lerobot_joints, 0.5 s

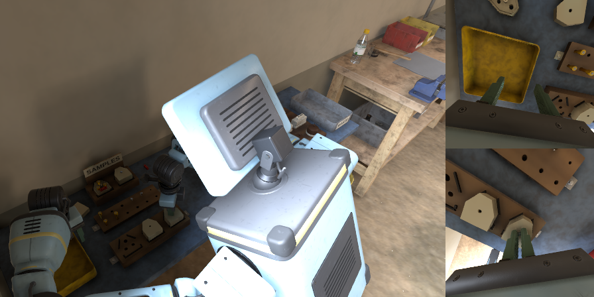R joints 121 6 -93 100 92 -87 61, 407 53 71, 0 0 -100, 55 -83 0, 8. L joints 128 56 -100 94 -84 89 -153, 536 347 98, -1 0 -100, -18 -98 0, 62. Torso joints 390. Base. Camera -72 498 973, 40 -61 -68, -79 -61 7
{"right_j1.pos": 120.6, "right_j2.pos": 5.7, "right_j3.pos": -92.7, "right_j4.pos": 100.0, "right_j5.pos": 92.2, "right_j6.pos": -87.2, "right_j7.pos": 60.5, "right_grip.pos": 7, "left_j1.pos": 128.2, "left_j2.pos": 55.9, "left_j3.pos": -99.7, "left_j4.pos": 93.9, "left_j5.pos": -84.2, "left_j6.pos": 88.6, "left_j7.pos": -152.9, "left_grip.pos": 57, "t1.pos": 389.7, "forward.pos": 0.0, "left.pos": 0.0, "turn_left.pos": 0.0}

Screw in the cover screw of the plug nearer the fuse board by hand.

{"right_j1.pos": 121.7, "right_j2.pos": 5.4, "right_j3.pos": -93.4, "right_j4.pos": 99.7, "right_j5.pos": 93.0, "right_j6.pos": -86.4, "right_j7.pos": 122.6, "right_grip.pos": 0, "left_j1.pos": 128.4, "left_j2.pos": 55.9, "left_j3.pos": -99.6, "left_j4.pos": 93.9, "left_j5.pos": -84.1, "left_j6.pos": 88.7, "left_j7.pos": -152.9, "left_grip.pos": 57, "t1.pos": 388.3, "forward.pos": 0.0, "left.pos": 0.0, "turn_left.pos": 0.0}
